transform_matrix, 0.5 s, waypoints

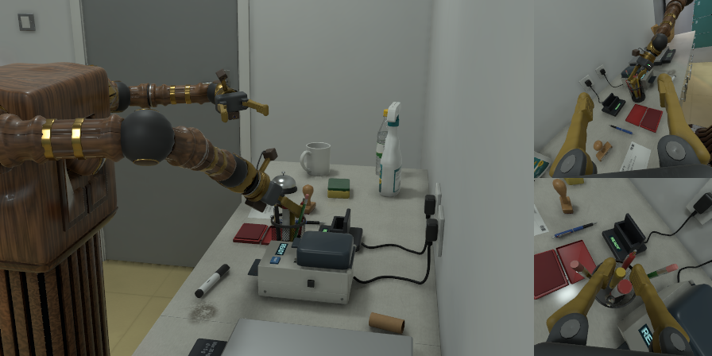R 538 211 125, 52 61 -60, 77 -64 1, 24. L 368 463 286, 57 -81 -8, -82 -57 -6, 100. Camera 776 -1144 655, -20 93 -32, 98 21 -1
right matrix: 0.375 0.769 0.518 0.538 0.463 -0.639 0.614 0.211 0.803 0.010 -0.596 0.125; gripper: 0.024
left matrix: 0.001 -0.818 0.575 0.368 -0.101 -0.572 -0.814 0.463 0.995 -0.057 -0.083 0.286; gripper: 0.100

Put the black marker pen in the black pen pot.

right matrix: 0.379 0.770 0.514 0.538 0.461 -0.639 0.616 0.214 0.802 0.003 -0.597 0.158
left matrix: 0.001 -0.818 0.575 0.371 -0.101 -0.572 -0.814 0.434 0.995 -0.057 -0.083 0.270; gripper: 0.090
